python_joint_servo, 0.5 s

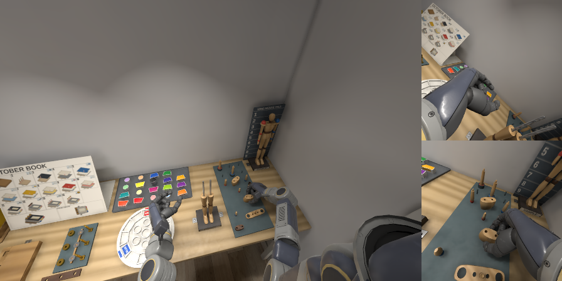R joints 11 10 26 64 37 -54 -43, 478 -304 833, 3 34 -94, 100 -8 0, 20, tips 16 22 124, 15 71 125, 6 43 74, -10 40 66, -22 39 60. L joints 10 -29 -33 111 -72 -22 138, 428 49 1077, 72 -61 -34, -65 -76 0, 17, tips 15 -24 124, 15 -69 126, 6 -43 75, -10 -40 66, -22 -39 60. Torso joints 768. Base. Camera 113 -19 1634, 71 -16 -69, -21 -98 0
right.servo_j([0.185, 0.183, 0.460, 1.113, 0.643, -0.949, -0.752])
right.gripper.move(0.020)
right.move_thumb(0.016, 0.022, 0.124)
right.move_index(0.015, 0.071, 0.125)
right.move_middle(0.006, 0.043, 0.074)
right.move_ring(-0.010, 0.040, 0.066)
right.move_little(-0.022, 0.039, 0.060)
left.servo_j([0.167, -0.514, -0.572, 1.944, -1.262, -0.389, 2.405])
left.gripper.move(0.017)
left.move_thumb(0.015, -0.024, 0.124)
left.move_index(0.015, -0.069, 0.126)
left.move_middle(0.006, -0.043, 0.075)
left.move_ring(-0.010, -0.040, 0.066)
left.move_little(-0.022, -0.039, 0.060)
torso.move(0.768)
base.move(0.000, 0.000, 0.000)

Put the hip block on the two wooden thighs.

right.gripper.move(0.000)
right.move_thumb(0.016, 0.034, 0.122)
right.move_index(0.016, 0.056, 0.123)
right.move_middle(0.006, 0.043, 0.072)
right.move_ring(-0.010, 0.040, 0.064)
right.move_little(-0.021, 0.039, 0.058)
left.move_little(-0.021, -0.039, 0.060)
